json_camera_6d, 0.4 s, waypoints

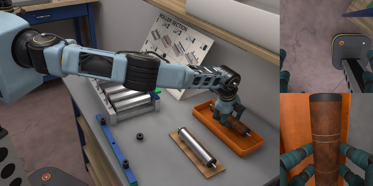R 340 98 928, 30 66 69, 82 -55 17, 30, tips 18 -23 130, 19 23 130, -19 23 131, -19 -23 131. L -599 -259 1178, -1 81 59, 88 29 -38, 112, tips 19 66 131, 19 -66 131, -19 -66 131, -19 66 131. Base. Camera 1482, 0 -81 -59
{"right": {"position": [0.340, 0.098, 0.928], "rotation": [-0.488, -0.516, 0.704, 0.821, -0.546, 0.168], "gripper": 0.030, "thumb": [0.018, -0.023, 0.130], "index": [0.019, 0.023, 0.130], "middle": [-0.019, 0.023, 0.131], "ring": [-0.019, -0.023, 0.131]}, "left": {"position": [-0.599, -0.259, 1.178], "rotation": [0.479, -0.516, 0.710, 0.878, 0.286, -0.384], "gripper": 0.112, "thumb": [0.019, 0.066, 0.131], "index": [0.019, -0.066, 0.131], "middle": [-0.019, -0.066, 0.131], "ring": [-0.019, 0.066, 0.131]}, "base": [0.000, 0.000, 0.000]}

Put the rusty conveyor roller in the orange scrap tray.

{"right": {"position": [0.342, 0.121, 0.945], "rotation": [-0.491, -0.514, 0.703, 0.818, -0.550, 0.169], "gripper": 0.016, "thumb": [0.018, 0.007, 0.117], "index": [0.020, -0.023, 0.098], "middle": [-0.018, -0.024, 0.098], "ring": [-0.019, 0.023, 0.101]}, "left": {"position": [-0.600, -0.259, 1.177], "rotation": [0.479, -0.516, 0.710, 0.878, 0.286, -0.384], "gripper": 0.112, "thumb": [0.019, 0.066, 0.131], "index": [0.019, -0.066, 0.131], "middle": [-0.019, -0.066, 0.131], "ring": [-0.019, 0.066, 0.131]}, "base": [0.000, 0.000, 0.000]}
